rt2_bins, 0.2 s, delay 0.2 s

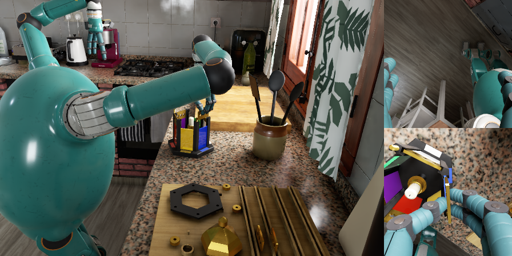R 470 -135 181, 2 -7 -100, 17 -98 8, 0, tips 0 -7 145, 12 8 146, -12 8 146. L 261 354 326, 0 0 -100, 0 -100 0, 126, tips 0 75 145, 12 -74 147, -12 -74 147. Base. Camera -215 -996 580, 54 74 -40, 81 -58 3

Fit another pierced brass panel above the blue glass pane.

0 128 128 113 128 128 129 255 128 128 128 128 128 128 128 128 128 128 128 128 128 128 128 0 128 128 128 128 128 128 128 128 128 128 128 128
